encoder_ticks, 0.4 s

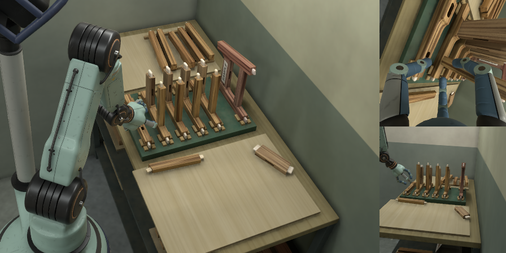R joints -52 30 133 27 -32 15, 347 381 120, 56 40 -72, 80 -5 60, 47, tips 0 -33 146, 26 15 146, -26 15 146. Torso joints 308. Base. Camera -34 -730 1315, 31 62 -72, 92 -39 7
1460,2388,3561,2359,1681,2224,47,0,-33,146,26,15,146,-26,15,146,308,0,0,2048

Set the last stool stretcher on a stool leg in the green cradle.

1607,2341,3502,2153,2029,1884,58,0,-37,147,32,19,147,-32,18,147,308,0,0,2048
